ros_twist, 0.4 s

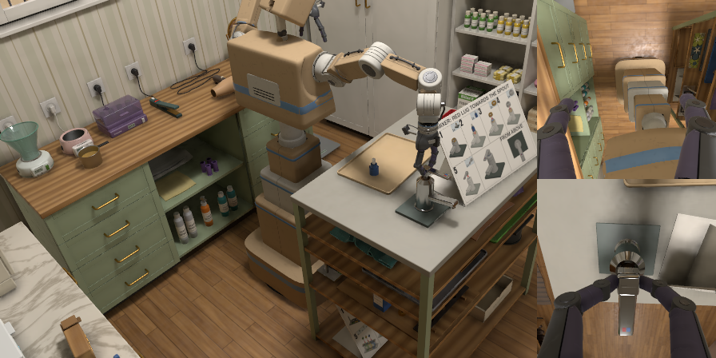R -116 -760 1019, 0 -1 -100, 100 -1 0, 18, tips 0 -16 145, 0 19 146. L 322 128 1147, 0 0 -100, 0 -100 0, 126, tips 0 75 146, 0 -74 147. Base. Camera -1322 -1505 2035, 49 65 -58, 72 -68 -14

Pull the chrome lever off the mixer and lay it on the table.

right_twist: {linear: {x: -0.014, y: 0.009, z: 0.030}, angular: {x: 0.05, y: 0.00, z: -0.25}}
right_gripper: {position: 0.003}
right_thumb: {thumb_x: 0.000, thumb_y: 0.000, thumb_z: 0.000}
right_index: {index_x: 0.000, index_y: 0.000, index_z: 0.000}
left_twist: {linear: {x: 0.000, y: -0.001, z: 0.000}, angular: {x: 0.00, y: 0.00, z: 0.00}}
left_gripper: {position: 0.126}
left_thumb: {thumb_x: 0.000, thumb_y: 0.000, thumb_z: 0.000}
left_index: {index_x: 0.000, index_y: 0.000, index_z: 0.000}
cmd_vel: {linear: {x: 0.000, y: 0.000}, angular: {z: 0.000}}
